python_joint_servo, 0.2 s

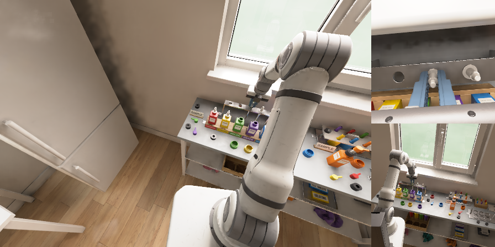R joints 14 38 94 0 38 0, 653 -153 148, 16 -5 -99, -25 -97 0, 13. Torso joints 526. Base. Camera -1 159 750, 61 7 -79, 12 -99 0
arm.servo_j([0.252, 0.660, 1.648, -0.005, 0.663, 0.009])
arm.gripper.move(0.013)
torso.move(0.526)
base.move(0.000, 0.000, 0.000)

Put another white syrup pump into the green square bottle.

arm.servo_j([0.252, 0.590, 1.618, -0.005, 0.764, 0.007])
arm.gripper.move(0.009)
